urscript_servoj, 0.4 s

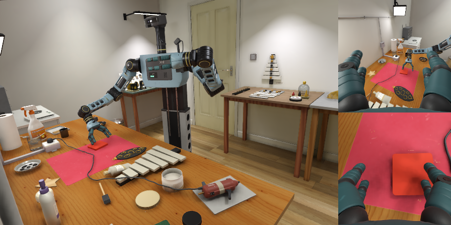R joints 6 39 -7 78 80 -81 2, 437 -294 39, 9 63 -77, 98 -17 -3, 105, tips 19 -61 131, 19 61 131, -19 62 131, -19 -61 131. L joints 49 41 -5 79 -57 90 -144, 524 230 513, 13 -99 -7, -99 -12 -3, 112, tips 19 66 131, 19 -66 131, -19 -66 131, -19 66 131. Torso joints 786. Base. Camera 1343 714 568, -84 -45 -29, -45 89 -7
servoj([0.1122, 0.6806, -0.1172, 1.3643, 1.3946, -1.4147, 0.0428]) # right
rq_move(15) # right
set_thumb([0.019, -0.061, 0.131]) # right
set_index([0.019, 0.061, 0.131]) # right
set_middle([-0.019, 0.062, 0.131]) # right
set_ring([-0.019, -0.061, 0.131]) # right
servoj([0.8607, 0.7071, -0.0946, 1.3861, -0.9923, 1.5624, -2.5069]) # left
rq_move(0) # left
set_thumb([0.019, 0.066, 0.131]) # left
set_index([0.019, -0.066, 0.131]) # left
set_middle([-0.019, -0.066, 0.131]) # left
set_ring([-0.019, 0.066, 0.131]) # left
set_torso([0.786])
set_base([0.000, 0.000, 0.0000])

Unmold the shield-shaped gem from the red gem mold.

servoj([0.1573, 0.6615, -0.1478, 1.2832, 1.3901, -1.4349, 0.0285]) # right
rq_move(16) # right
set_middle([-0.019, 0.060, 0.131]) # right
servoj([0.8752, 0.7006, -0.1052, 1.3744, -0.9990, 1.5620, -2.5059]) # left
set_torso([0.785])
set_base([0.000, 0.000, 0.0003])
